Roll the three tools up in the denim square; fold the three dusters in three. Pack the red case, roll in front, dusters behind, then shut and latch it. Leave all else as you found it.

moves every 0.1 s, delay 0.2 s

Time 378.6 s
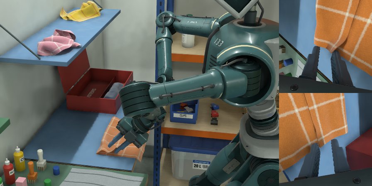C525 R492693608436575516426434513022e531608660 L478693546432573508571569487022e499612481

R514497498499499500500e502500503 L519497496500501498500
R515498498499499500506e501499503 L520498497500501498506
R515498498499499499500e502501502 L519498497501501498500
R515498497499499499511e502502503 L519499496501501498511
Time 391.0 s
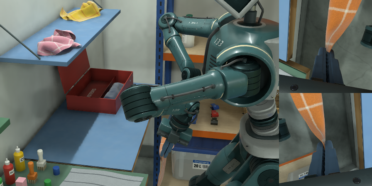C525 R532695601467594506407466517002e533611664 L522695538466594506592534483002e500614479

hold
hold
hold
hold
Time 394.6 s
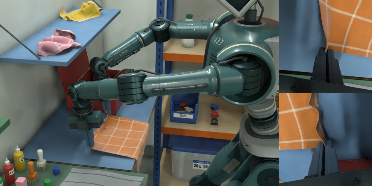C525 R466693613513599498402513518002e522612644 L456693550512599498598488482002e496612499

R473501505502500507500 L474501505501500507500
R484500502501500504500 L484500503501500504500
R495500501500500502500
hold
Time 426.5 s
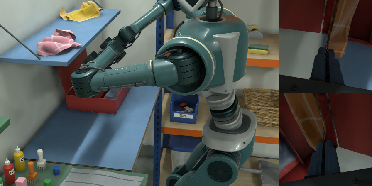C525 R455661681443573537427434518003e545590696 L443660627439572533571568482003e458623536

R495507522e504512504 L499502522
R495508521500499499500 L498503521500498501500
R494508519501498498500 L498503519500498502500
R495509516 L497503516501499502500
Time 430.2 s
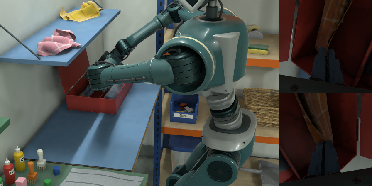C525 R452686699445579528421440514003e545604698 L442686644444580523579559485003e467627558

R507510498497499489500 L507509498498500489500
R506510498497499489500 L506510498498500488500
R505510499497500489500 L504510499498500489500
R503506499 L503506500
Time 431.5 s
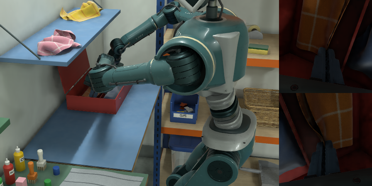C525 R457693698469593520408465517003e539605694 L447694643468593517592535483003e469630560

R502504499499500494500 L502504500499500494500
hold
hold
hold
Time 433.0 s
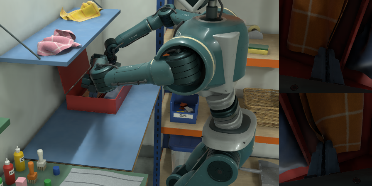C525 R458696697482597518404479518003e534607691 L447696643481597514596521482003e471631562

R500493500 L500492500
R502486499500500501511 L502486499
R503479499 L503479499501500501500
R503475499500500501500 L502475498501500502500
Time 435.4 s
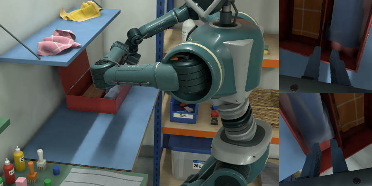C525 R478677688469591527411462526018e563596680 L462677635467592521589538474017e472622549

hold
hold
R505498484498503499500 L508498486499504499500
R510496468497506498503 L517496471499507497497
R512492464497508498500 L519493466499508497500
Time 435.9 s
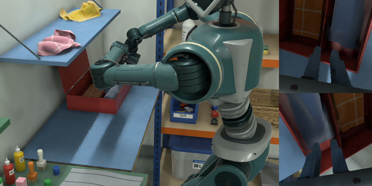C525 R478677688469591527411462526018e563596680 L462677635467592521589538474017e472622549

R512490466496508498504 L518490468498508497500
R511488469496507498500 L516487471498508497500
R511485470496507498500 L515485472499508497500
R510481471497504499500 L514481472499505498500
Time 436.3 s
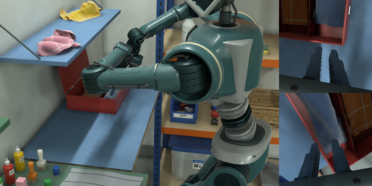C525 R483674674474593525414466537022e563593680 L470674622473594523586534463014e465621537

R510476472497501500504 L512476472
R511471473497499501500e508484499 L511469472
R510465473497499501500e509480498 L511463472500500499500
R510460475497499501500e510480497 L510459474
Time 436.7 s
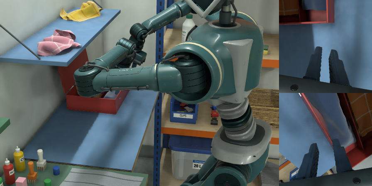C525 R488665661477595522416469544026e564589679 L476666610477594524584532456014e461618527

R508458478497499501504 L508458478
R506459484497499501500 L506458484
R503460490497499502500 L503458490
R500459496500499504500 L501458496501500502500
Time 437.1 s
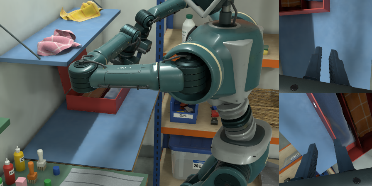C525 R492648650474595517416469544030e569580678 L480648599477594524584531456014e459610519

R498458500502500505500 L499459500502501505500e502471502
R497456502503500506500 L498457502503501506500e504461499
R496455504504500507504 L498455503503501506500e506458497
R496454504504501507500 L497455503503501506500
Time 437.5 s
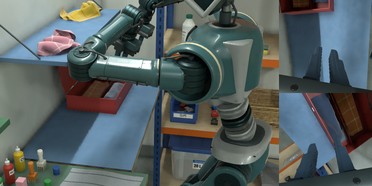C525 R492630647469594516417465543030e573574677 L481630596474593526583535456014e459599519

R495456504504501507504e508484493 L496457503503502506500
R495461505504501507500 L495461503504502506500e508472495
R495466506504500506500 L496466503504501506500e509471494
R495475506504500506500 L496473504503501506500e507481497
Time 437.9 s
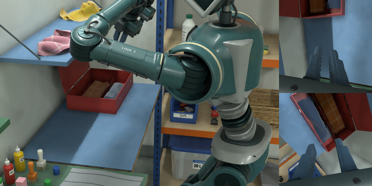C525 R491610649459589522422454542034e577568675 L479611597466589531578544456014e462584518

R493484507504501507500 L495481505503502506500
R491492510504501508500 L492488507503503505500
R490497513505501509503 L490492510503504503500
R487499519505501509500 L486495514502504503500
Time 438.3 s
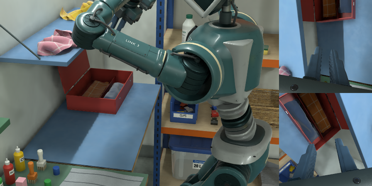C525 R488598652451583527427444539034e579565673 L477599599459584536573553457014e465575517

R484499525505500509500 L482496518502504503500
R481499530505500509500 L478497523502505503500
R479499534505501509500 L474497526502505503500
R477499537505501510500e500509505 L471497528502504503500
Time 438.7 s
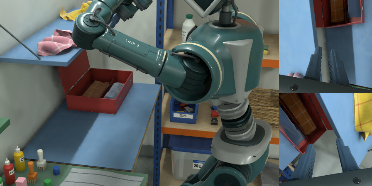C525 R483597660440573533436432535037e581568675 L471596605458581541567558455014e465576518

R476500541505501510500e499509505 L469497530503504503500
R474499543506501509500 L468498533503505504500
R475500541505501508500 L469499531502504504500
R484500526503500506500 L480500519502502502500
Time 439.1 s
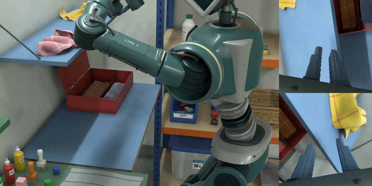C525 R472597676431561540447421531037e581572678 L459594617458578547562562452014e465578524

L494499506
hold
hold
hold
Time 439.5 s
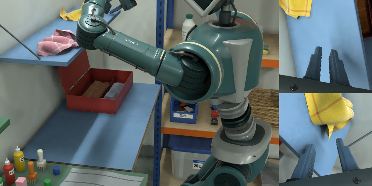C525 R465597688427553543454415527037e579575679 L450594626457575550558565451014e465580529

R500501501
R500501501 L500500501
R499501501
hold
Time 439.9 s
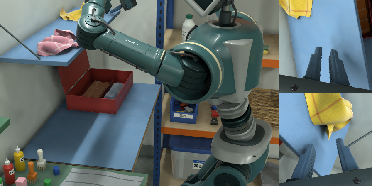C525 R466597688427553543454415527037e579576679 L450594626457575550558566451014e465580528

hold
R500500500
hold
R497501501500500500497
R490503503
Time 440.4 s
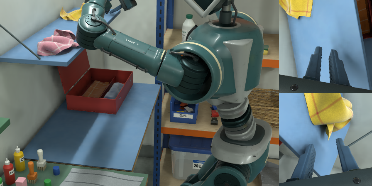C525 R465597688427553543454415527037e578576679 L450594626457575550558566451014e465580529

R486504505500500500494
R486504506 L500500500
R488503505
R490502504
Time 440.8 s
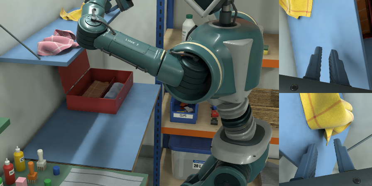C525 R461598690427553543454415527030e575576679 L450594626457575550558566451014e465580529

R491501504500500500496
R492501505
R494501504
hold
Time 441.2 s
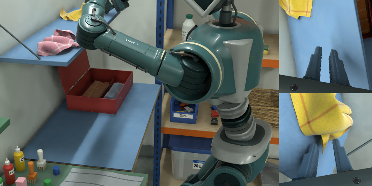C525 R457599692427554543454416527026e571576678 L450594626457575550558566451014e465580529

hold
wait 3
R500499499
hold
hold
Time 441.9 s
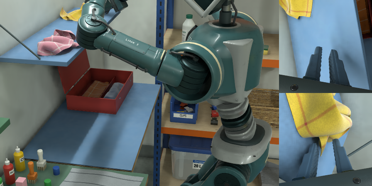C525 R455599692427553543454415527026e570577677 L450594626457575550558566451014e465580529

hold
R500500500500500500474
hold
hold
hold
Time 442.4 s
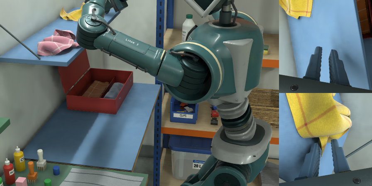C525 R455599692427553543454415527017e570577677 L450594626457575550558566451014e465580529

hold
hold
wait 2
R504497502499498498500 L496500508
R507495504498496495500 L492500516
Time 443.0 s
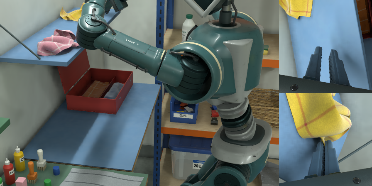C525 R455599692427553543454415527002e570577677 L450594626457575550558566451014e465580529

R508495505497496494500 L491501519
R507496504497496495500 L491502519
R506496503497495495500 L490502519
R506496503497495495500e502496499 L490501520
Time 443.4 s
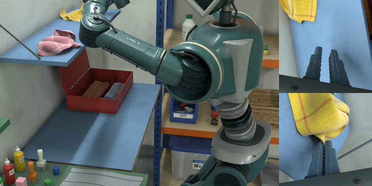C525 R458598694428559538448419527002e571576677 L447594631457575550558565451014e467580534

R507498503498496495500 L489502521
R506497502499495496500 L489502521
R506497502498495497500 L489503521500500501500
R506499503498496497500 L489503522
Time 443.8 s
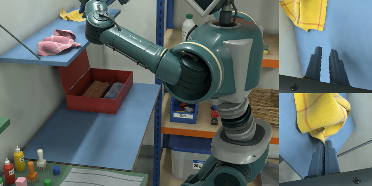C525 R461596695431566530440424526002e573575677 L442595641457575550558565451014e472580545

R506499503499496496500 L489503523
R505498502499495496500 L489503522
R504499501 L491502517
R503500501499498499500 L493501512
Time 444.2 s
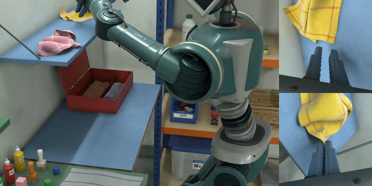C525 R463595696432569525435428524002e573576678 L438597650457575550558565451014e478581554

R502500501500498498500 L494491511502500502500e522501520
R502500501500498498500 L494490510503500502500e527501525
R502499500499498499500 L497507506499500500500e527502521
L499514502
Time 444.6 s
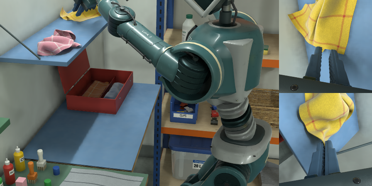C525 R465595696433571521432430521002e573576678 L434596656457574551557567452014e487581564

L500507501499500500500
hold
R500500500
hold
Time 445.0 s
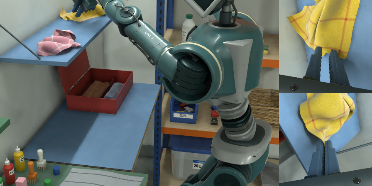C525 R465595697433572519431431521002e573576678 L433599658457575550557566451014e492583569

L498502502500499501500
L495508505501498504500
L495512505501498505500
L496512503
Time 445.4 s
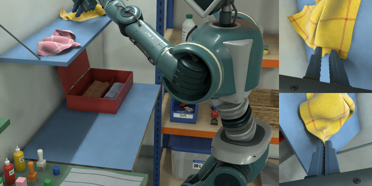C525 R465595696433572519431431521002e573576678 L433599658455574550557567452014e492584569

L499508501
L501504500
L500505500
hold
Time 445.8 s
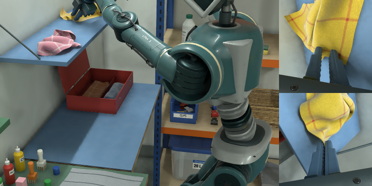C525 R465595696433572519431431521002e573576678 L432603660452572550555569453014e489587568

hold
L504504498500498499500
L510503495500496499500e486513493
L513503492500494499500e486513492
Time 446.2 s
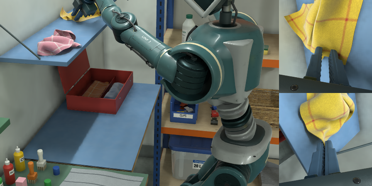C525 R465595696433572519431431521002e573576678 L432603660451572550554570453013e488588568

L516504490499492499500
L518504489499492500500
L519504489499492499500
L518504489499491499500
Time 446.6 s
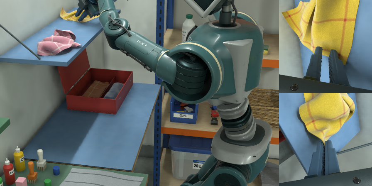C525 R465595697433572519431431521002e573576678 L437603656447571546558570458013e483592564

L518504489499491499500
L518504489499492499500
L518504490499493499500
L517504490499493499500e499495499
